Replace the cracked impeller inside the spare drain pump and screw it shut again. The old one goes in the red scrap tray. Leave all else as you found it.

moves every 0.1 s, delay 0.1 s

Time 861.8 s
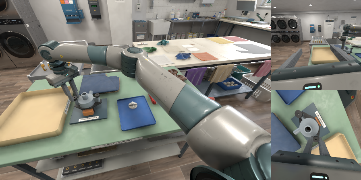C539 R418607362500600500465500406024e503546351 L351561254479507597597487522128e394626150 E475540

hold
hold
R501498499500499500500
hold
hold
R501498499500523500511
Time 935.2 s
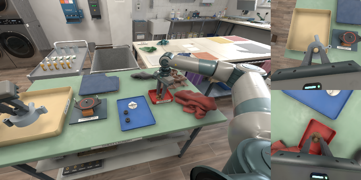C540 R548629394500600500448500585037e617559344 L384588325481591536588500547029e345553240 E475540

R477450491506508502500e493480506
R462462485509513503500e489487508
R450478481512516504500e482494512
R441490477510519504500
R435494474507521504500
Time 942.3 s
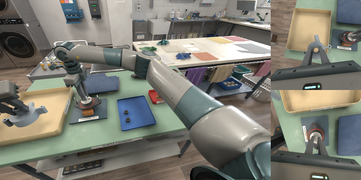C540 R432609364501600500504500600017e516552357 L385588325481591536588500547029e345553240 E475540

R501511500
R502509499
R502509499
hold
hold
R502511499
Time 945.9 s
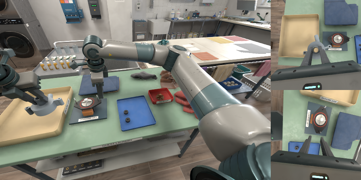C540 R462601362487598514473483595041e553550364 L403586341487591539595500533029e354551259 E475540

R567534491494481491500 L553493544502513500500
R563533491492482489500 L552494544502513501500
R556532491491484490500 L551495542502512501500
R542531492492487492500 L548496539502511501500
R528531494494492494500 L542500534502510500500
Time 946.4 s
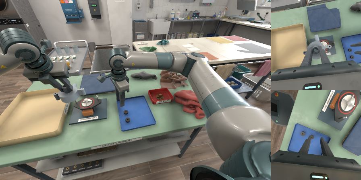C540 R486615359497600503449496586041e572557362 L424584359493591542599500515029e367549278 E475540

R515528496 L530509524501507500500
R507522498499498498500 L518518514
R502514498 L508521506501502500500
R500506498 L503519501
L501512499
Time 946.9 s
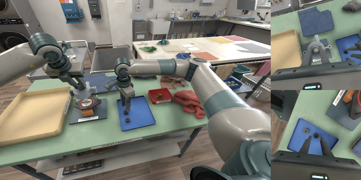C540 R490624358500600500445500584041e574562362 L432590365496590543600500509029e373553284 E475540

hold
hold
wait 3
L499499498
R498499499 L498499497
hold
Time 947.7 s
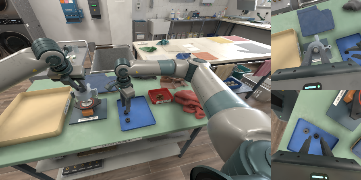C540 R490624358500600500445500584041e574562362 L432592365496590543600500509029e372554283 E475540

hold
hold
hold
R500502499500495500500e499500500 L500501499
R499505499500490500500e499501500 L500504500
R499508498500485500500e499503500 L500508500
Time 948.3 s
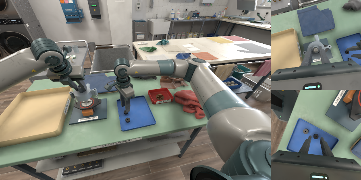C540 R489625358500600500443500582041e573562362 L432592365496590543600500509029e372555283 E475540

R499510498500484501500e499503500 L500510500
R499513499500485501500e499508499 L500511499
R499515499500488500500e499510499 L500510499
R500518499500492500500e498511499
R500518498
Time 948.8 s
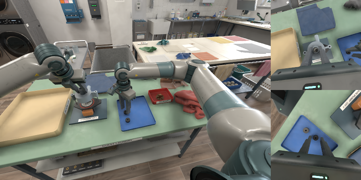C540 R489630358500600499428500569041e573565361 L432597366496590543600500509029e372558283 E475540

R500512499
hold
R500501499
R500500499501500500460 L500499498
hold
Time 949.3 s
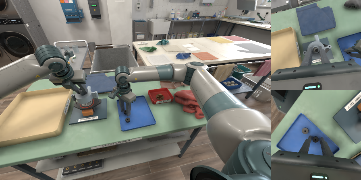C540 R489634358500600500426500568041e574566361 L432597366496590543600500509029e372557283 E475540

R500499499
R500499499500500500500
hold
hold
L500510499
L500521499
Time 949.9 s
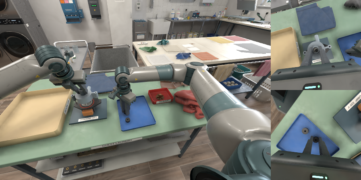C540 R489634358500600500426500568025e573566361 L431598366496590543600500509029e372558283 E475540

L500527499
L500523499
L500514499
L500507498500500499529
hold
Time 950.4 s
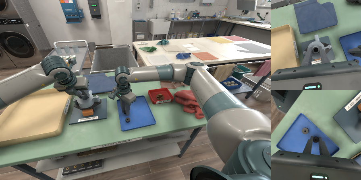C540 R489634358500600500426500568025e574566361 L432606366496590543600500509031e372563282 E475540

hold
L500499499500500500500
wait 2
R500496499 L500496499
R500481499 L500483499
R498464499 L498468497500499500504
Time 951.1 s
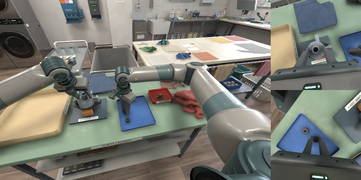C540 R489633358500600500426500568025e574565361 L431606366496590543600500509058e371563282 E475540

R490448501502497502500 L489459488500497500500
R480441504504494503500 L478459477499495500507
R466441507507490505500 L465468466499492500500
R455445510508487505500 L456478459499489499505
R448449511508484504500 L451486455499488499500e467491459
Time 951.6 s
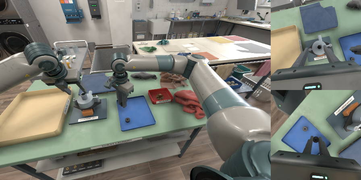C540 R481613360496600505422494562025e566554363 L424592359494590542599500515074e365555275 E475540

R444453512506483502500 L450490453498488499500
R443458511502482499500 L450492453498488500500
R443464510498482496500 L451493452498487500500
R447474508495482494500 L451494453499487500500
R452485507493484494500 L453494455499488500503
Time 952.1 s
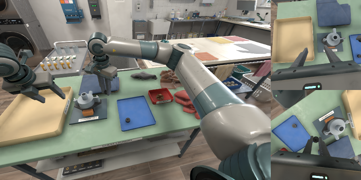C540 R459596366495600506409493541025e543544363 L404589340487591539595499532074e352553256 E475540

R467503504495489495500 L457495458499489500500
R482518502497494497500 L462495463499490501500
R494525501499497499500 L469496469499492501500
R500523501 L476496475499493501500
R501514500 L485497483
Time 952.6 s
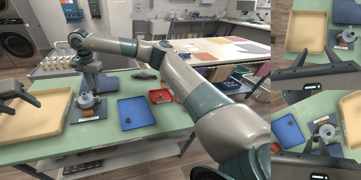C539 R448599368500600500404500529025e532546361 L387587325482591537589499545077e345553240 E475540

hold
R501502499
hold
hold
L502499500
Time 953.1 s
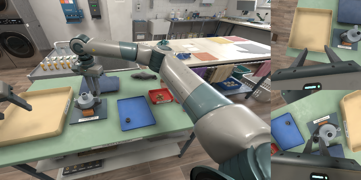C540 R448602368500600500404500529025e532548361 L384587322481591536588500548077e344553237 E475540

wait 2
R503499500 L503499500
hold
L503499501
hold
L502499500
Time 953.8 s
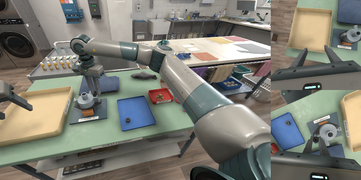C540 R448602368500600500404500529025e532548361 L384587322480591536588500548077e345553238 E475540

hold
hold
R501499499500482500500
R502500499500464500500
R502501499500449500500
R502501499500444500500
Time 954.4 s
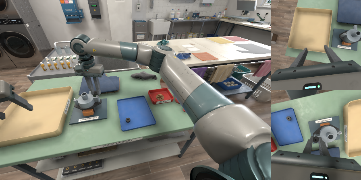C540 R448602368500600500400500498025e532548362 L384587322481591536588500548077e345553238 E475540

R502501499500442500500
R502501499500442501500
R502501499500442501500
R502501500500445500500
R501501500500460500500
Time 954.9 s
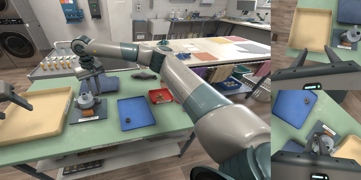C540 R449603367500600500433500426025e533548362 L384587322481591536588500548077e345553238 E475540

R501501500500482500500
R501501499500515500500
R501502499500543500500
R501502499500562500500
R501502499500570500500
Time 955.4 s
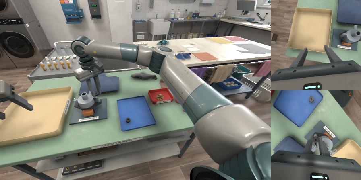C540 R448604368500600500419500441025e533549362 L384587322481591536588500548077e345553238 E475540

R501501499500572500500
R501502499500570500500
R501504499500558500500
R501507499500547500500
R501506499500548500500
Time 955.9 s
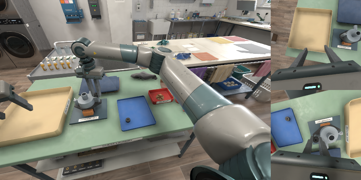C540 R448606367500600500404500527025e533550362 L384587322481591536588500548077e345553238 E475540

R501503500500556500500
R501501500500565500500
R501501500500569500500
R501501500500571500500
R501501500500571500500
